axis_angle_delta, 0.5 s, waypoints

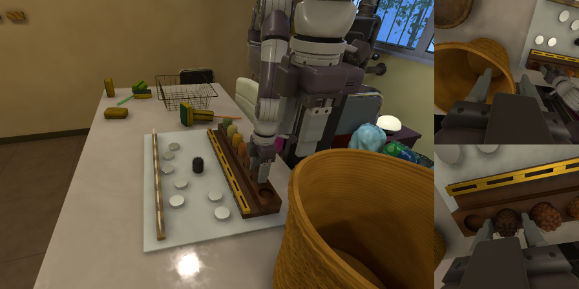R 216 250 86, 0 0 -100, 0 -100 0, 59. L 298 510 383, 0 0 -100, 0 -100 0, 59. Base. Camera 512 809 582, -22 -81 -54, -97 24 3

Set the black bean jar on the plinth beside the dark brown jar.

right position: 0.5 -0.8 4.3; rotation: 0.98 -0.20 -0.01 0.1
left position: 2.5 -10.5 -4.4; rotation: -0.20 -0.93 -0.30 0.1
base: 0.0 0.0 0.0
